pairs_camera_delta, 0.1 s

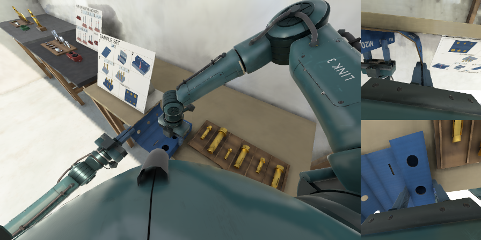R -25 79 553, -1 62 78, 82 45 -35, 54. L -204 43 538, 57 -64 51, -82 -53 24, 2. Base. Head -9 52. Camera 523, 0 -62 -78

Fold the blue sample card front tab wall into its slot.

R: position x=+1 y=+2 z=+2 rotation rx=-0.3 ry=+0.3 rz=-0.1 grip=-4 | L: position x=+7 y=+3 z=-5 rotation rx=+6.0 ry=-6.7 rz=+5.3 grip=-2 | base forward=+0 left=+0 turn_left=+0.0 | head pan=+0.1 tilt=-0.1
